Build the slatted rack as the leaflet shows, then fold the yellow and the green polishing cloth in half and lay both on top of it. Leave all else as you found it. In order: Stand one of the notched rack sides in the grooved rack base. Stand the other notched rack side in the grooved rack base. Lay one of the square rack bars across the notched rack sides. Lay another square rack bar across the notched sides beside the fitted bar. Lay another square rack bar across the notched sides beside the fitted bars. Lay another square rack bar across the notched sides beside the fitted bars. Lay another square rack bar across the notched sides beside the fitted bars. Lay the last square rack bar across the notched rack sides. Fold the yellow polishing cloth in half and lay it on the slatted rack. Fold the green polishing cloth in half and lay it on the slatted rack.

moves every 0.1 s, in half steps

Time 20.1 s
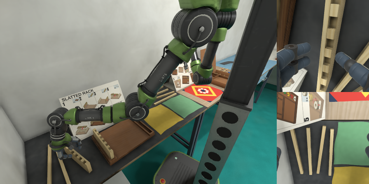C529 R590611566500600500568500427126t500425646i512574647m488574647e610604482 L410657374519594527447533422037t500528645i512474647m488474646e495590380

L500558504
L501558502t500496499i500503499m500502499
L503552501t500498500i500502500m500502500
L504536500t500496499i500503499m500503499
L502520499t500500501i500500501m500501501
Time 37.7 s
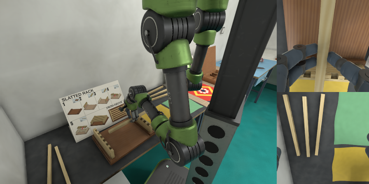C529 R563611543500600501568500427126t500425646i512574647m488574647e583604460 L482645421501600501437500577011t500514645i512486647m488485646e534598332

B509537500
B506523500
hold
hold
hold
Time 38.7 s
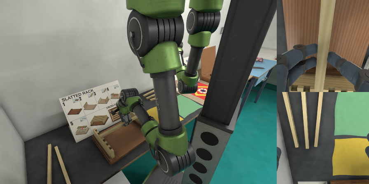C529 R555611537500600500568500427126t500425646i512574647m488574647e575604453 L474644415500600500437500577011t500514645i512486647m488485646e525598325

hold
hold
hold
hold
hold
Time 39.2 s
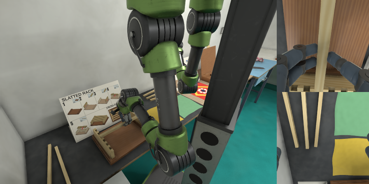C529 R555611537500600500568500427126t500425646i512574647m488574647e575604453 L475644415500600500437500577011t500514645i512486647m488485646e525598325

L504512500
L508524503
L511534504
L508534503
L504524500
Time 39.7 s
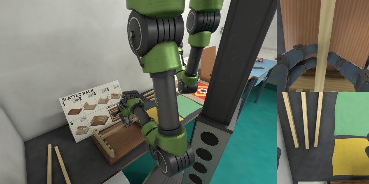C529 R555611537500600500568500427126t500425646i512574647m488574647e575604453 L476649416500600500437500577011t500514645i512486647m488485646e524598324

hold
L501506497
hold
hold
Lt500490497i500511496m500510496
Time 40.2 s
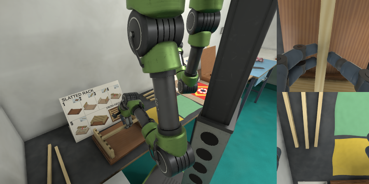C529 R555611537500600500568500427126t500425646i512574647m488574647e575604453 L476651415500600500437500577011t500514645i512486647m488485646e524597324

L502498499498498501500
L502500504494496501500
L501504508487494500500
L501508508487496500500
L502512504
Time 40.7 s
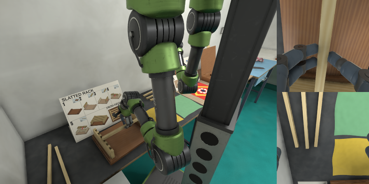C529 R555611537500600500568500427126t500425646i512574647m488574647e575604453 L476651416500600497435503576011t500514646i512486646m488486646e522599326

L502514499
L505514498
L507512501501500497500
L508510503503500497500
L503508503504500494500
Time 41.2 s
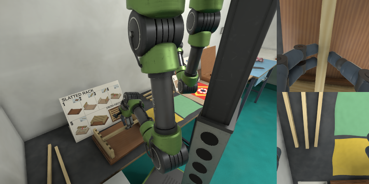C529 R555611537500600500568500427126t500425646i512574647m488574647e575604453 L477654417501600494435505576011t500514646i512486646m488486646e521599327

L502508499505498496500
L498510496503500497500
hold
L498506496t500488495
hold
